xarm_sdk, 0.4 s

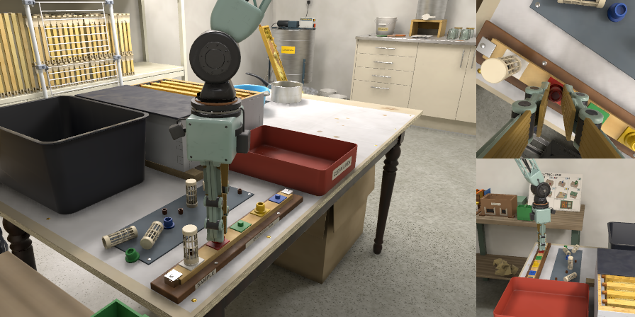R 665 489 828, 1 1 -100, 45 -89 0, 19. Camera 219 1003 1250, 56 -74 -37, -79 -61 0
arm.set_servo_cartesian([664.8, 489.2, 828.4, -180.0, -0.8, 26.6])
arm.set_gripper_position(94)

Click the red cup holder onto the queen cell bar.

arm.set_servo_cartesian([664.8, 489.2, 809.6, -180.0, -0.8, 26.6])
arm.set_gripper_position(52)
